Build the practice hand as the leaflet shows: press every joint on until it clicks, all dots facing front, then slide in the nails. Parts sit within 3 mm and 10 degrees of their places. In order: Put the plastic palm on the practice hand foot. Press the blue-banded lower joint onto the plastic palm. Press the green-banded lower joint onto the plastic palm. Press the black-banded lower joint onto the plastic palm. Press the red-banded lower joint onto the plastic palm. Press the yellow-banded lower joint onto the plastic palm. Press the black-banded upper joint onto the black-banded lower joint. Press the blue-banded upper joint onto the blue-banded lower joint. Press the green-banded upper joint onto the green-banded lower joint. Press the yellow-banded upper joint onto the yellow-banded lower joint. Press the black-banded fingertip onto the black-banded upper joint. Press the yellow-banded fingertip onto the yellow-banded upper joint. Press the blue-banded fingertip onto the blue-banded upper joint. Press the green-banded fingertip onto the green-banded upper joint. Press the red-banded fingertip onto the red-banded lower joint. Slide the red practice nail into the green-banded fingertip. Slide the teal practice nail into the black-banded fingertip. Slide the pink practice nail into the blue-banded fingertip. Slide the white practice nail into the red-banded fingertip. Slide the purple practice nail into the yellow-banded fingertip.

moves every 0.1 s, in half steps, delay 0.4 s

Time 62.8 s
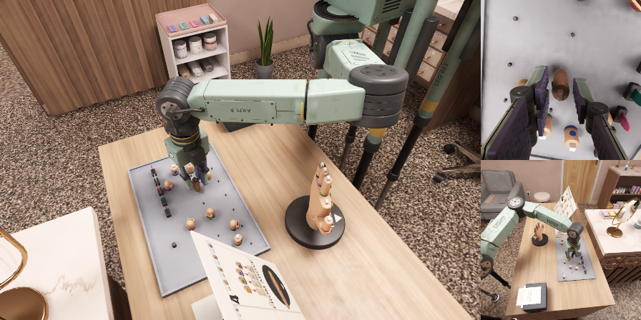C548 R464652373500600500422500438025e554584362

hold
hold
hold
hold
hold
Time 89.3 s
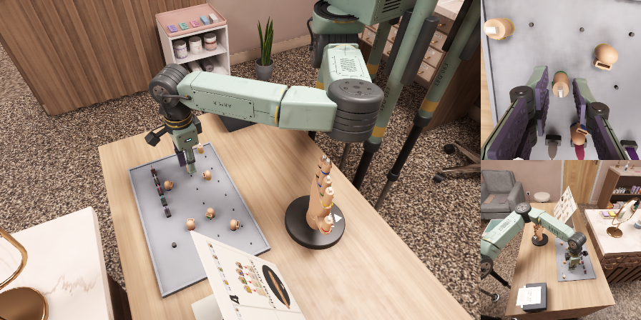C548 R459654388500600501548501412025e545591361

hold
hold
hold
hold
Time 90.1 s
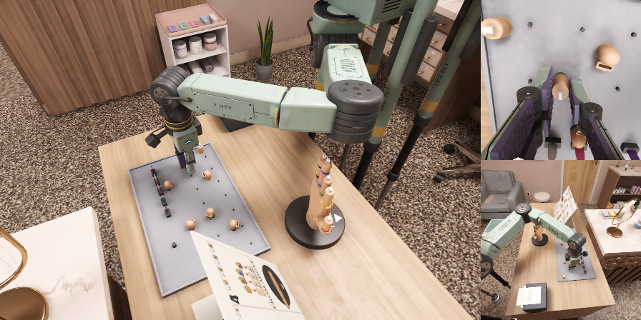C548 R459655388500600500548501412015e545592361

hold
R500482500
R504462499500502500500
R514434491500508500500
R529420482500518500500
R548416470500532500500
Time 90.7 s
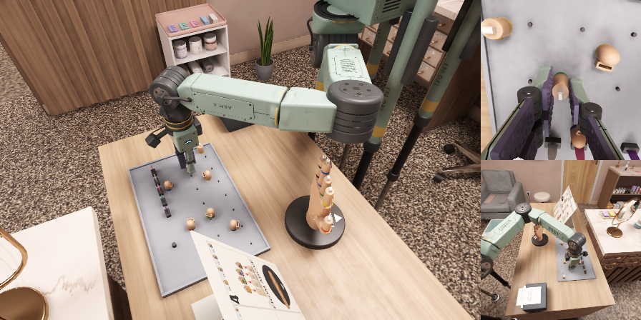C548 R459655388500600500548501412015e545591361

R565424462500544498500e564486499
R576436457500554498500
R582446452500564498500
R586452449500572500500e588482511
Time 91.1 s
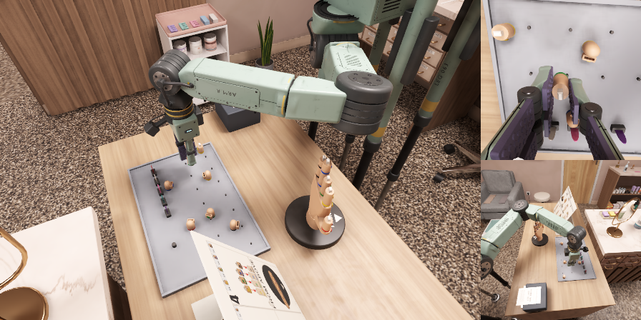C548 R463641386499600500540501408015e552585362

R586456449500574500500e588476517
R588456449498578500500e589470525
R588458451499580498500e583486524
R591454448499582498500e579480529
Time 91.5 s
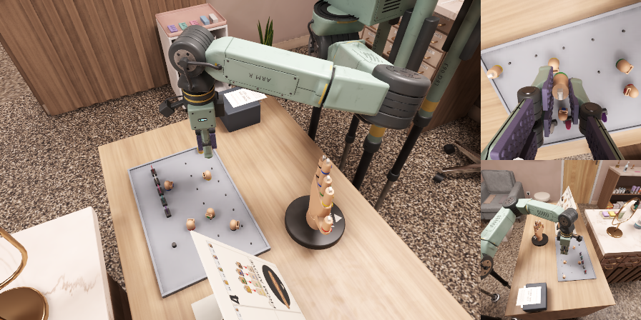C548 R478628377499600501501501400015e569584363

R589454447500582498500e574476534
R587456447500580498500e569476537
R586458449500578500500e565480538
R588456449500576500500e558486534
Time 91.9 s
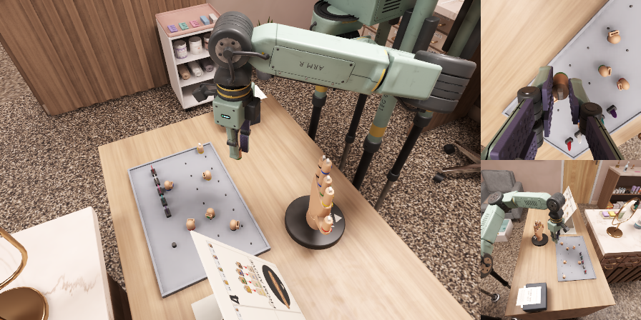C548 R497618367499600500448500415015e587579368

R586456451500572500500e551482537
R584458450499566498500e543488533
R579462453499558498500e539480536
R565474462499546498500e529488525
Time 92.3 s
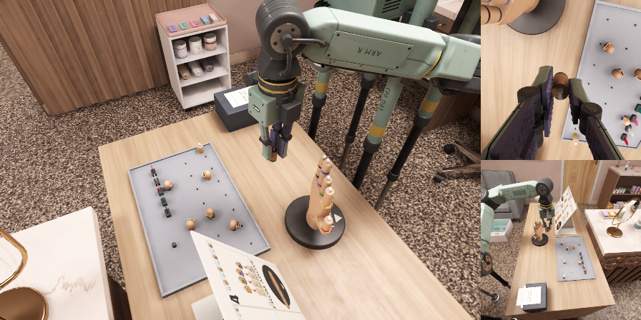C548 R515609356499600500410500456015e601575376

R545490474500530500500e520502513
R524500485500516500500
hold
hold
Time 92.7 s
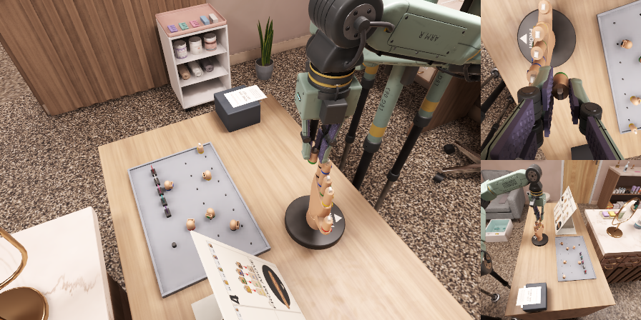C548 R532601346500600501400500499015e609572383

hold
R498518500498502500500e506492510
R500536502e512486517
R501542502e513494513
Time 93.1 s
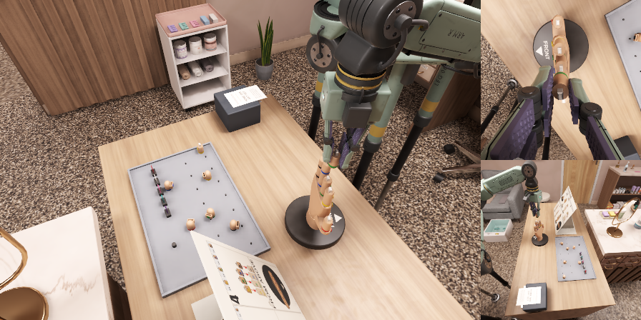C548 R536600344500600501400500509015e610574383

R500536500
R500528498
R500522500
R500522502
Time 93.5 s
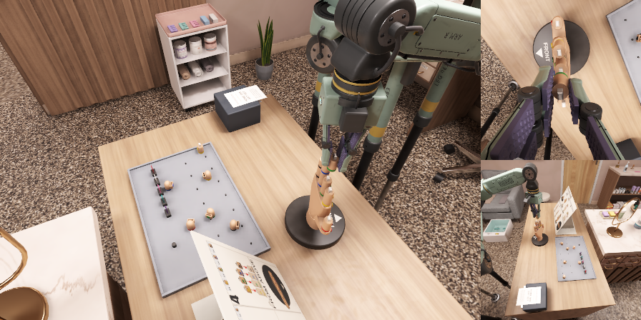C548 R536605344500600500400500510015e612572385

R500526500
R500526498
R500522498
R500506500
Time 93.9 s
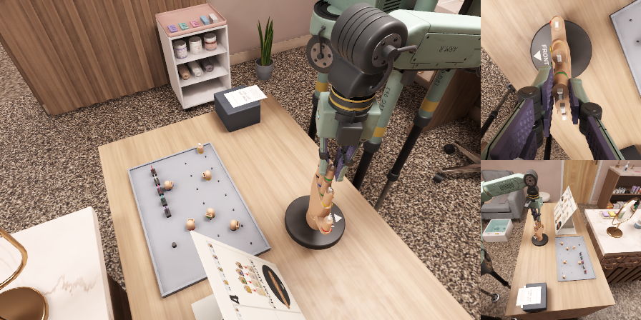C548 R536610344500600500400500510015e613574385

R500496500
hold
R500496500
hold
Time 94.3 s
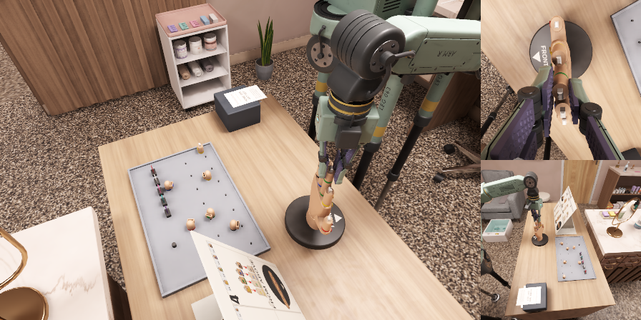C548 R536612344500600499400500510015e613575385

hold
R500498500
R500500500500500500510
hold
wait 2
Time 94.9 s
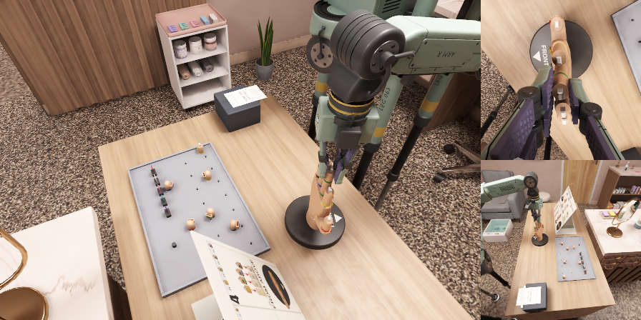C548 R536612344500600500400500510015e613575385

hold
R500494500
R500486500
R500474500
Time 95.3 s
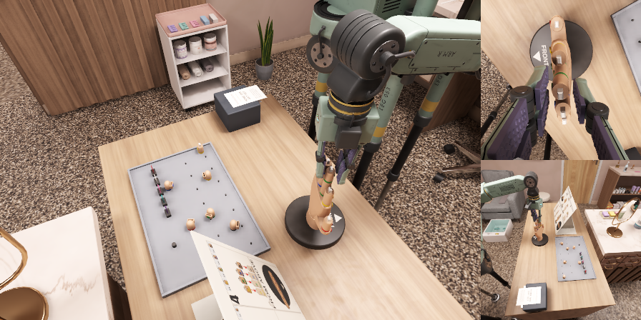C548 R536612344500600500400500510025e613575385

R498464501
R489454510500498500500
R476454521500496500500e478486490
R453478542500490500500e472500479
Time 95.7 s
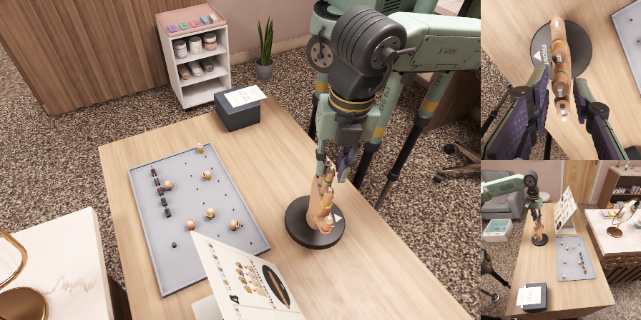C548 R536609344500600500400500510025e613574385

R430510561500484500500
R421534572500480498500
R419546573500478500500e461500474
R421550572500478500500e455514464
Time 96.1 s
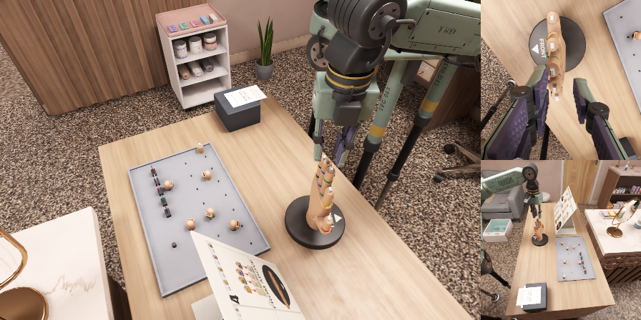C548 R531601349500600500400500506025e609571383

R419552571501478502500e449512465
R417552573501476502500
R419550573501474502500e433502470
R421548572500476500500e424514463
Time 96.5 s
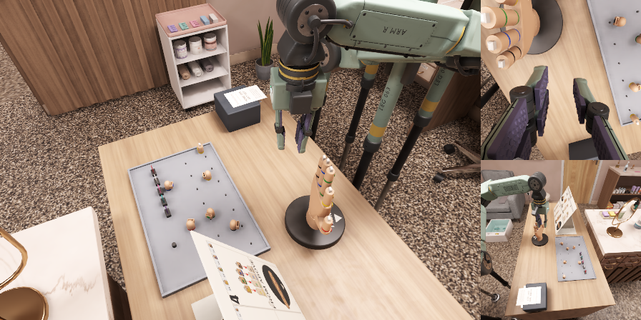C548 R517608361501600499400501494025e603570380

R419550571500476502500
R419552571500476502500e412512471
R419550573501476502500e404522471
R419550571501478502500e400518478
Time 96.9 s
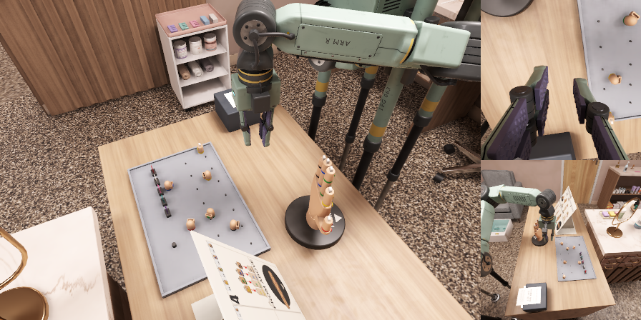C548 R498619378501600499403501475025e587572371

R419550571502478500500e398508488
R421548572500480502500e394528487
R424548568500482502500e395536491
R442546552501486502500
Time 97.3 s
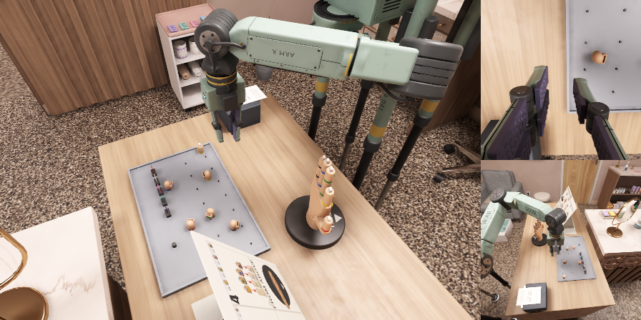C548 R482630392501600499409500459025e567575366

R461538534501492502500
R479522518500496502500
R493508504
hold
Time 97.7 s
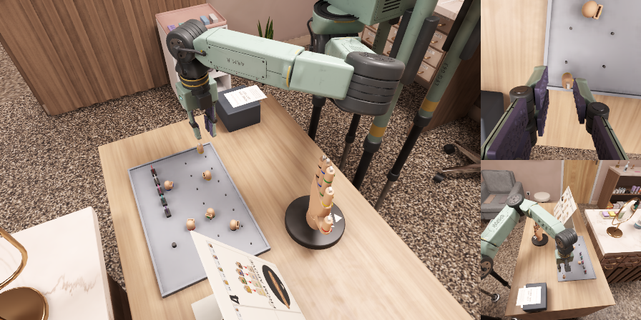C548 R467640406501600499415501448025e547579364

hold
R500500500
hold
R500516500500502500500
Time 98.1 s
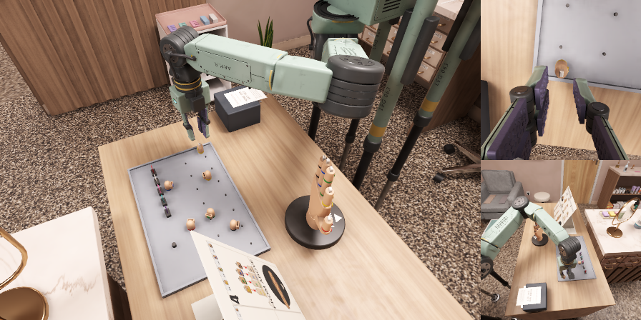C548 R464643408500600499416500446025e543580364

R498546500502508500500
R498562500502508500500
R498552500
R500534500
R502520500
